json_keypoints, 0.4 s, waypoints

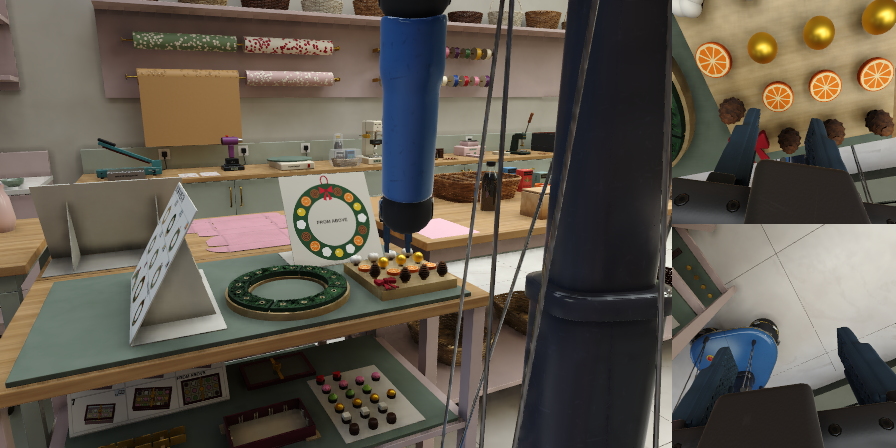R 554 -414 210, 0 0 -100, 0 -100 0, 94. L 461 150 117, 1 0 -100, -12 -99 0, 44. Base. Camera -683 404 466, 97 -8 -24, -9 -100 -1
{"right": {"points": [554.4, -414.4, 330.5, 554.3, -357.5, 210.5, 554.3, -471.5, 210.5]}, "left": {"points": [460.1, 150.2, 237.2, 457.1, 118.7, 117.1, 464.7, 181.9, 117.2]}, "base": [0.0, 0.0, 0.000]}

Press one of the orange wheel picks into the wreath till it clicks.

{"right": {"points": [554.1, -414.4, 330.8, 554.1, -357.4, 210.8, 554.1, -471.4, 210.8]}, "left": {"points": [460.1, 150.3, 231.2, 448.0, 121.2, 111.1, 473.8, 179.4, 111.2]}, "base": [0.0, 0.1, 0.001]}
